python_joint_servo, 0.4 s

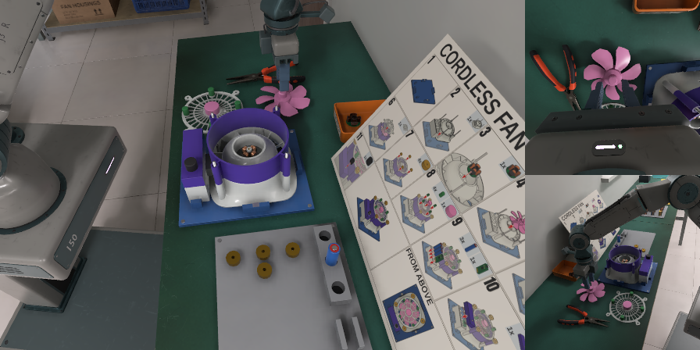R joints -27 38 8 81 -6 61 23, 561 306 73, 1 -1 -100, 22 -97 1, 34. Torso joints 365. Camera 605 -335 542, -10 61 -78, 99 10 -5
arm.servo_j([-0.464, 0.665, 0.139, 1.421, -0.112, 1.063, 0.404])
arm.gripper.move(0.034)
torso.move(0.365)

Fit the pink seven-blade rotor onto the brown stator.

arm.servo_j([-0.466, 0.698, 0.134, 1.452, -0.118, 0.998, 0.408])
